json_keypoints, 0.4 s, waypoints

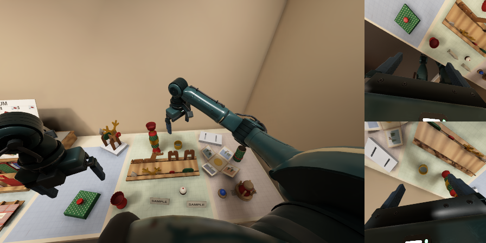R 542 -204 230, 9 -3 -100, -36 93 -6, 110. L 376 178 267, 0 0 -100, 0 -100 0, 110. Base. Head -24 39. Camera 108 -34 631, 71 -31 -63, -40 -92 0
{"right": {"points": [531.2, -201.0, 349.6, 565.7, -264.8, 234.0, 519.0, -143.7, 226.4]}, "left": {"points": [376.3, 178.4, 387.0, 376.3, 113.4, 267.0, 376.3, 243.4, 266.9]}, "base": [0.0, 0.0, 0.000], "head": [-0.411, 0.680]}

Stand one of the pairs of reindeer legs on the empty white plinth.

{"right": {"points": [507.2, -207.3, 359.4, 569.9, -252.0, 246.7, 469.4, -170.5, 233.6]}, "base": [-0.1, 0.0, 0.000], "head": [-0.410, 0.680]}
